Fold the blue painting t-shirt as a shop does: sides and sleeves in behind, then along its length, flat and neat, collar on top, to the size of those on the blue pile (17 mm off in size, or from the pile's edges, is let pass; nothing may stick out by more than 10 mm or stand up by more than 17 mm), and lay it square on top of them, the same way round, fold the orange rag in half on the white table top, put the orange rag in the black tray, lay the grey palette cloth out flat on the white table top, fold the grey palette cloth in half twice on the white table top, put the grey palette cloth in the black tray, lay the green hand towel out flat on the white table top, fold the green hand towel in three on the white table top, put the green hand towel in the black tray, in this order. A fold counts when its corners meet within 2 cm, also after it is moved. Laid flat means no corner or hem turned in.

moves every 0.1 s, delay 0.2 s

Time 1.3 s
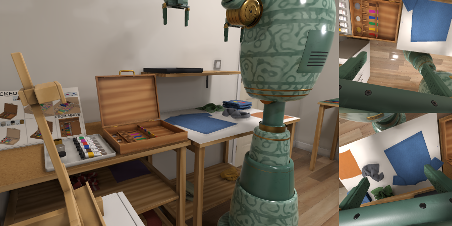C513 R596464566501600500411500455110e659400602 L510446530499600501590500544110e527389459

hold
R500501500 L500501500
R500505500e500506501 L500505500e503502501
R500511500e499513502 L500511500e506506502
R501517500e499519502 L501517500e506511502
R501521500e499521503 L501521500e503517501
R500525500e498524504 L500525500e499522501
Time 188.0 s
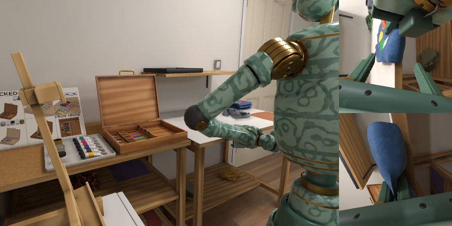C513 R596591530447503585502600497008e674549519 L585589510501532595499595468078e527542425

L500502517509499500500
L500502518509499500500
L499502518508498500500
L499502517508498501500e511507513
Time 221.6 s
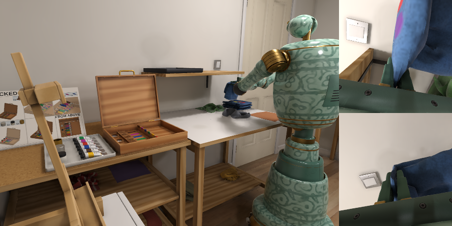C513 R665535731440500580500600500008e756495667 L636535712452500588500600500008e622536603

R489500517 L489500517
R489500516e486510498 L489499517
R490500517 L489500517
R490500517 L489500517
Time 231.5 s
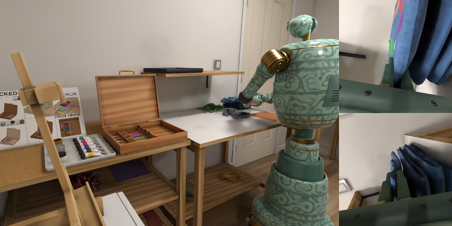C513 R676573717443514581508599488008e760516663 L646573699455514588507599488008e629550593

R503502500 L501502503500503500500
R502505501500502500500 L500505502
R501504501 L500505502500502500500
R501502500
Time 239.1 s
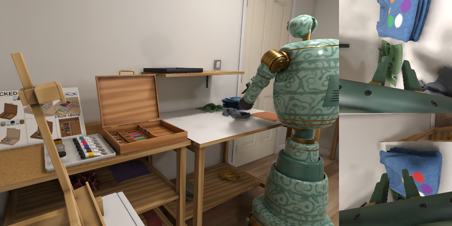C513 R681553716460576552547565441028e760473665 L652557669465559572526581447028e628558581

R501500499 L501500499
hold
hold
R501500500 B500500501
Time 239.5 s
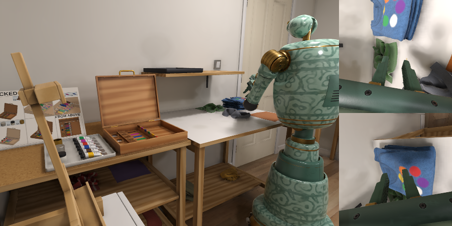C513 R679552715463581546551559437028e757470664 L654556667466565568529576442028e634559582

R504500500500501500500 B500500503
R506500500 B500500505
R508499501500501499500 B500500506
R510499501500502499500 B500500508
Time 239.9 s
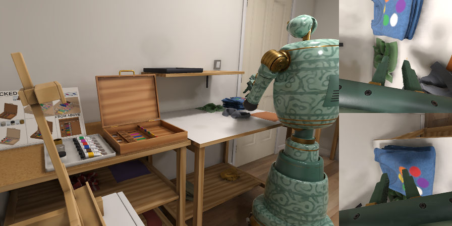C513 R679552715463581546550559437028e757470665 L653556666465565568529576442028e634559581

R512499501500502500500 B500500510
R514500502500502500500 B500500512
R516500502500503500500 B500500513
R517500502500503500500 B500500515
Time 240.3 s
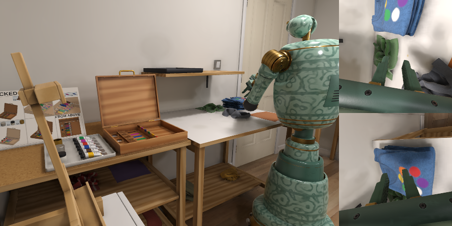C513 R679552715463581546551559437028e757470665 L650556665464565567531576443028e633559580

R519500502500503500500 B500500517
R521499503500504500500 B500500518
R522499502500504500500 B500500519
R523499503500504500500 B500500520
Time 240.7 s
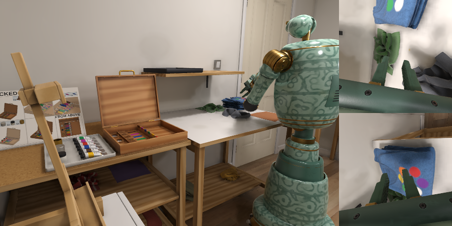C513 R680552715463581546551559437028e758470668 L645556662461565565533576445028e632559576

R524500503500504500500 B500500521
R526500503500505500500e518497497 B500500522
R527500503500505500500 B500500523
R527499503500505500500 B500500524
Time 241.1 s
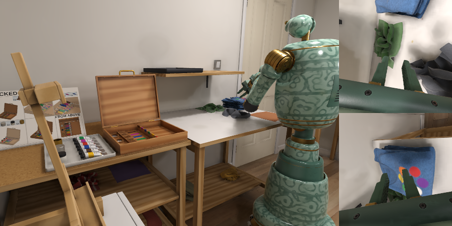C513 R680552715463581546551559437028e759470670 L638556658457565563537576447028e631559572

R528500504500505500500 B500500525
R528500504500505500500 B500500524
R528500504500505499500 B500500525
R528500503500505499500 B500500524
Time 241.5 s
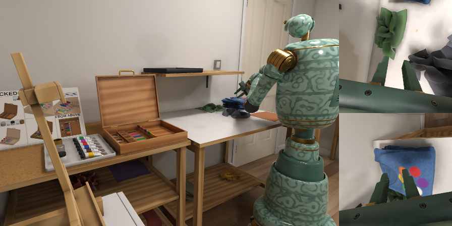C513 R680552715463581546550559437028e760469672 L630556653452565560540576450028e629559566

R528500503500505500500 B500500525
R527499504500505500500 B500500524
R527500504500505500500 B500500524
R526500503500504500500 B500500523
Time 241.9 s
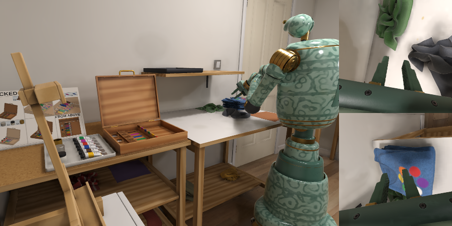C513 R679552715463581546550559437028e761470675 L623556647448565556544576453028e628559560

R526500503500504500500e521500494 B500500522
R525499503500505500500e521501494 B500500522
R523499503500505500500e521507495 B500500520
R522500503500504499500e523509495 B500500519
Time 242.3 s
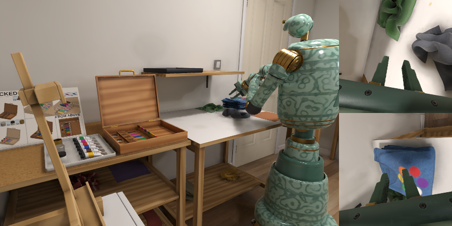C513 R679552715463581546551559437028e762472677 L617556641444565552547576456028e628559555

R521500503500503499500 B500500518
R519500502500503500500 B500500517
R517500502500503500500 B500500516
R516500502500503500500 B500500514
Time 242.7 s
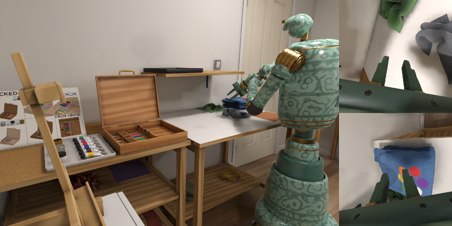C513 R679552715463581546551559437028e764475678 L612556636441565549550576459028e628559550

R514499502500503500500 B500500512
R512500502 B500500510
R510500501500502500500 B500500509
R508500501 B500500507
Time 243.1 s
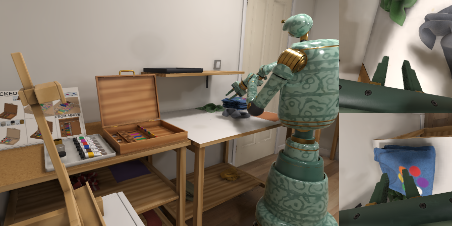C513 R679552715463581546551559437028e765478678 L609556632440565547551576461028e628559547

R506499501500501500500 B500500505
B500500503
hold
hold
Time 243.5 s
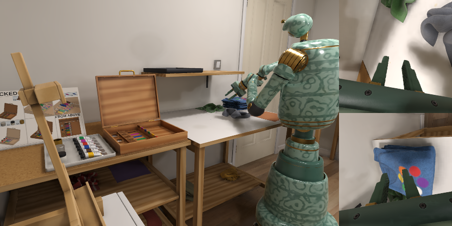C513 R679552715463581546551559437028e766480678 L607556630439565545552576462028e628559545

R501500499
hold
hold
R500499500
hold
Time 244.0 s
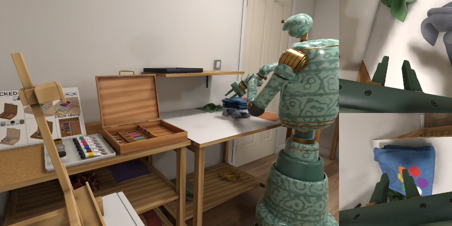C513 R679552715463581546551559437028e766481678 L607556630439565545552576462028e628559545

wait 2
R495501510499500499472
R489502520499501499500e482496507
R485503524499501499500e480500508
R486503524499501499500e478502508
R486502524499501499500e478503508
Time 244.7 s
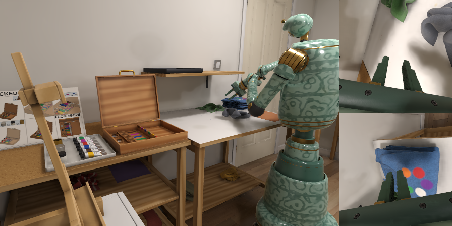C513 R677552719464582545551558436000e762479680 L607556630439565545552576462028e628559545

R486502523499501499500e478504507
R486503523499501499500e478506506 Le500501501
R486502524499501499500e478507505
R487502524499501499500e477509505
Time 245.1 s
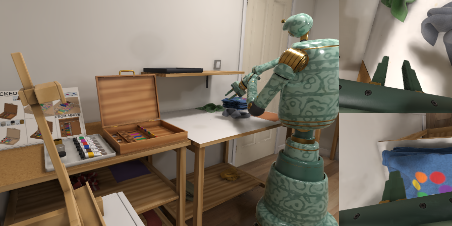C513 R670554729466583544551555434000e752480683 L607556630439565545552576462028e628559545

R487502522499501499500e478510504
R492502514
hold
hold
